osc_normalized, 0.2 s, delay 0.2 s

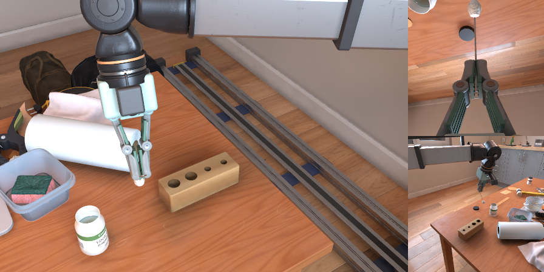R 775 -309 192, 9 35 -93, -97 26 1, 1. Camera 953 160 655, -40 -66 -64, -85 52 0

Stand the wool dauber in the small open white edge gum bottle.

[0.127, -0.089, -0.003, 0.198, -0.075, -0.067, 0.99]
